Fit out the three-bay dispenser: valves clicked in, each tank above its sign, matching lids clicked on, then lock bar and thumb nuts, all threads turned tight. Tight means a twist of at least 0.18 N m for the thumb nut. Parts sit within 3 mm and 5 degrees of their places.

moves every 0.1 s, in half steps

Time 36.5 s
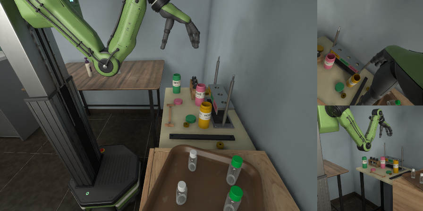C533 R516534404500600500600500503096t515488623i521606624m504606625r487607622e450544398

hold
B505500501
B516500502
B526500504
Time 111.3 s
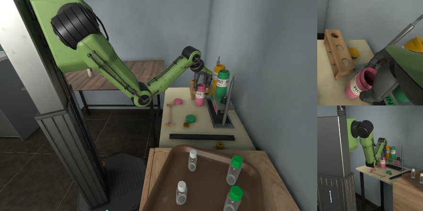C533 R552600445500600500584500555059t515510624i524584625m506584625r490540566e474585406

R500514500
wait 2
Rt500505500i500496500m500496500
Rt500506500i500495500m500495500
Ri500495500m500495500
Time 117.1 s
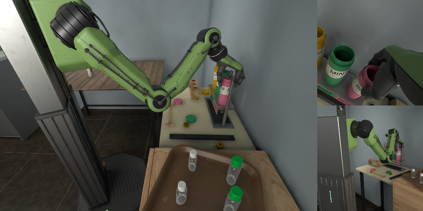C533 R570577407502600503600498496042t515519624i525576625m505575625r490543556e494576381

R498526499t503535489i497480496m500482495
R498520499t501512498i499493499m500493499
R500516500t500499500i500501500m500501500
R500512500t500498500i500502500m500502500
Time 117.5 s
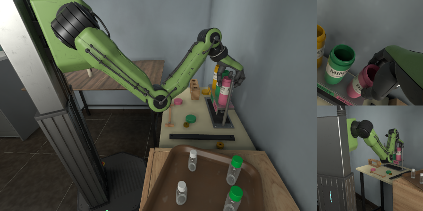C533 R570578407500600503600500495046t515516624i525578625m505577625r490543556e494576382

R499502502t500497500i500503500m500503500
R499490502t500497500i500504500m500504500
Rt500488500i499511500m501511500r500498504
Rt500491500i499508500m501508500r500499505
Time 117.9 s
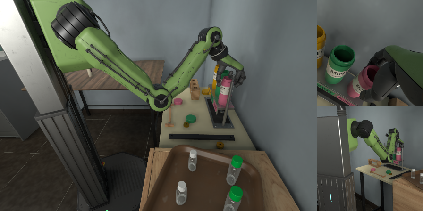C533 R570577407500600503600501495062t515509624i525586626m506585625r490542558e495576382

Rt500495500i499503500m501504500r500499505
Rr500499506
R500494500r500499505
R499474502r500499504
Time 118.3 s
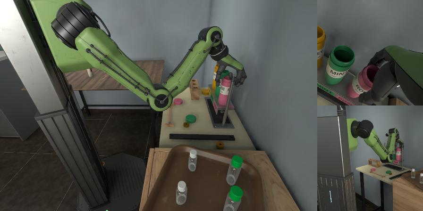C533 R570577407499600503600501495065t515506624i524587626m506586625r490541565e495575382

R499452502
R498444506500498500500
R495452511500496500500
R486462531500486500500
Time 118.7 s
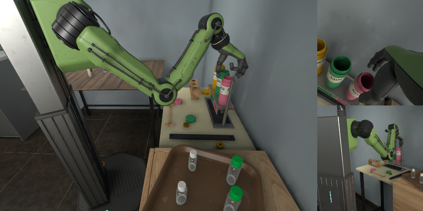C533 R569566409500600503600500498065t515506624i524587626m506586625r490540566e499571384

R477470554500476500500
R468478568500470500500
R463484572500466500500
R456494568500466500500
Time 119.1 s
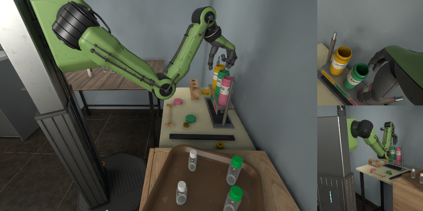C533 R562562422500600502598500520065t515506624i524587626m506586625r490540566e499570394

R451506562500468500500
R443528547500472500500
R439548533500476500500
R438570510498484499500
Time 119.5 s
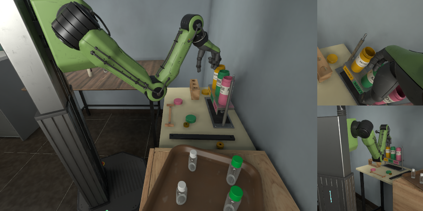C533 R551569431500600502592500538065t515507624i524587626m506586625r490540566e490576402

R442582490
R449588474
R457588464498506499500
R464590455497512501500
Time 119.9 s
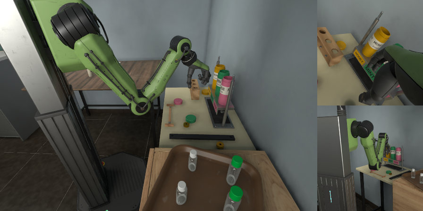C533 R540587425500600500593500537065t515506624i524587626m506586625r490540566e473588395

R467590450499516502500
R470588447500518500500
R474586444500518500500
R480576450500516500500
